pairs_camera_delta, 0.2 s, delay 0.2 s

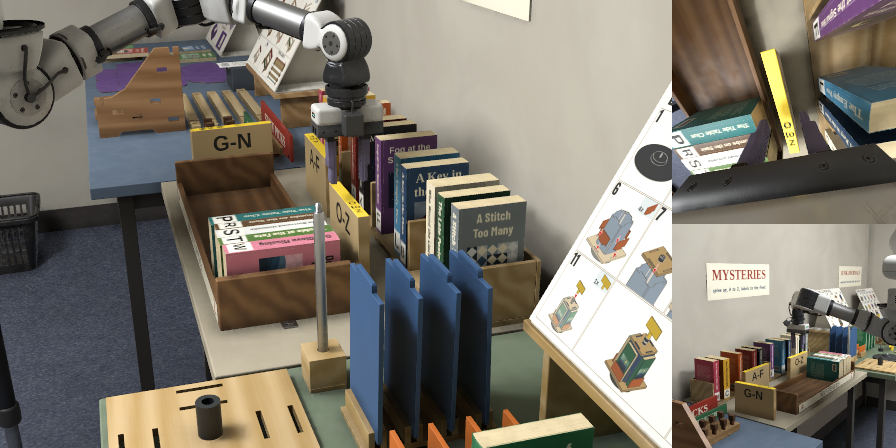R 20 -83 1490, 2 93 36, 97 -11 23, 42. Base. Camera 630, -2 -93 -37

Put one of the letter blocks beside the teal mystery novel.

position x=+1 y=+37 z=+13 rotation rx=+0.5 ry=+0.0 rz=+0.1 grip=-16 | base forward=+0 left=+0 turn_left=+0.0
